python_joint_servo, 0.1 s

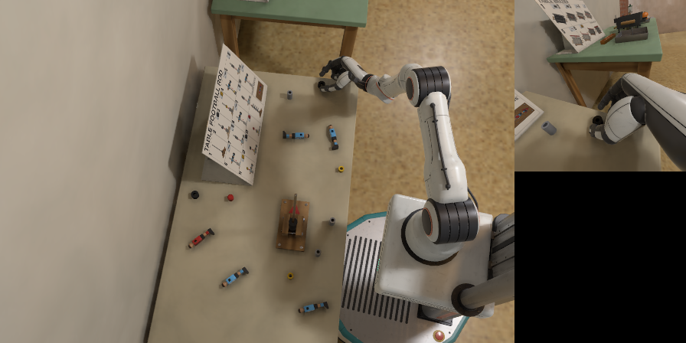R joints 70 71 85 -41 -46 94, 475 -604 32, 70 16 -69, 24 -97 1, 25, tips 21 34 177, 21 98 178, 9 62 105, -14 57 94, -30 55 85. Torso joints 589. Base. Camera 403 455 1759, 12 -34 -93, -97 -25 -4
arm.servo_j([1.222, 1.242, 1.476, -0.713, -0.800, 1.643])
arm.gripper.move(0.025)
arm.move_thumb(0.021, 0.034, 0.177)
arm.move_index(0.021, 0.098, 0.178)
arm.move_middle(0.009, 0.062, 0.105)
arm.move_ring(-0.014, 0.057, 0.094)
arm.move_little(-0.030, 0.055, 0.085)
torso.move(0.589)
base.move(0.000, 0.000, 0.000)

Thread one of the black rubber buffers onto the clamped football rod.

arm.servo_j([1.220, 1.250, 1.474, -0.698, -0.803, 1.632])
arm.move_index(0.021, 0.098, 0.179)
arm.move_middle(0.009, 0.061, 0.105)
arm.move_little(-0.030, 0.056, 0.085)
